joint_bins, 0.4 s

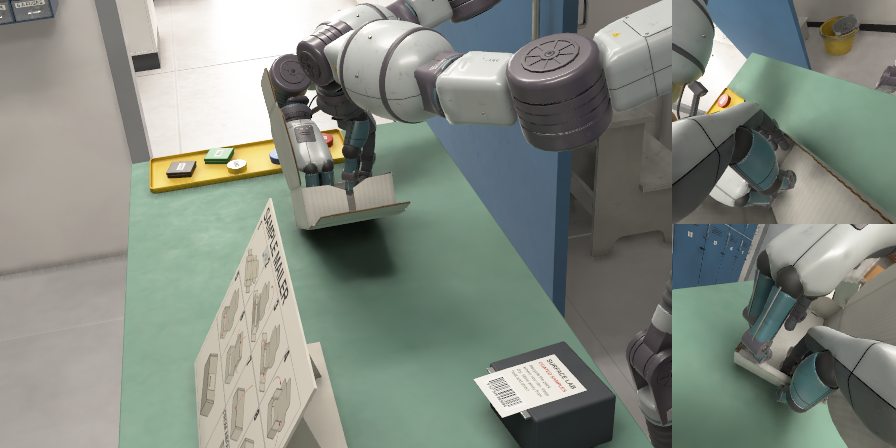R joints 48 54 -50 80 110 -65 -77, 647 -331 884, 3 16 -99, 17 97 17, 5, tips 22 44 152, 31 68 152, 6 70 152. L joints 80 -5 -88 68 85 -75 -54, 593 -288 951, 22 27 -93, 52 77 35, 45, tips 21 -29 153, 30 -87 155, 4 -102 158. Torso joints 565. Base. Camera 1037 1036 1675, -25 -83 -50, -94 34 -9

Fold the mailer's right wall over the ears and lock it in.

128 128 128 128 128 128 128 0 128 128 128 128 128 128 128 128 128 130 129 130 131 129 125 130 92 128 128 128 128 128 128 129 138 127 128 128 128 128
